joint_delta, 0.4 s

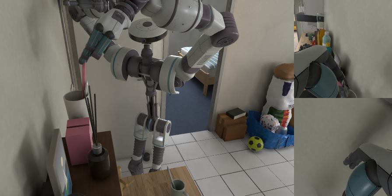R joints 6 129 65 133 -114 72 -1, 411 -111 916, 79 60 11, 60 -80 2, 119, tips 21 -14 152, 30 130 154, 6 130 155. L joints -21 142 53 81 97 -60 91, 778 253 803, 49 -41 -77, -74 -67 -11, 0, tips 22 -46 152, 25 -67 154, 8 -54 89. Torso joints 569. Camera 1200 708 997, -76 -45 -47, -52 86 0

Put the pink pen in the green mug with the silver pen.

L509517526416542481446500t500497500i500502499m500500495
